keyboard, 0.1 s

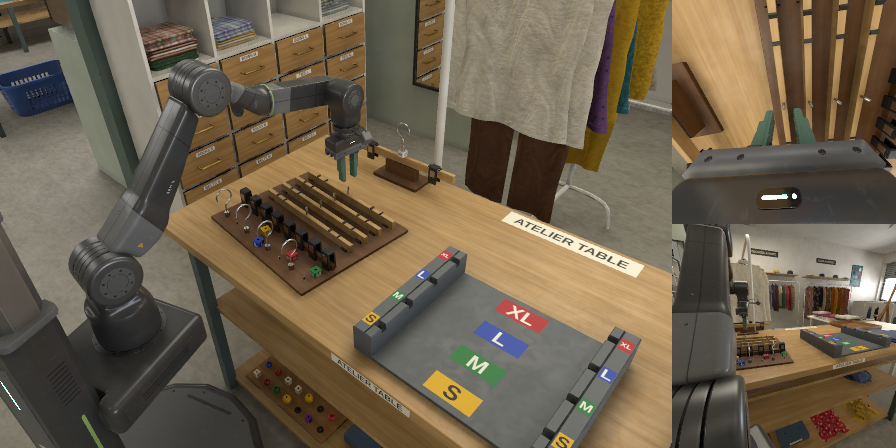R -3 733 1218, 0 100 0, -78 0 -62, 28. Base. Camera 834, -3 59 80, 100 5 0

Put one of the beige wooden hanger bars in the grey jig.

> d1 f2 q1
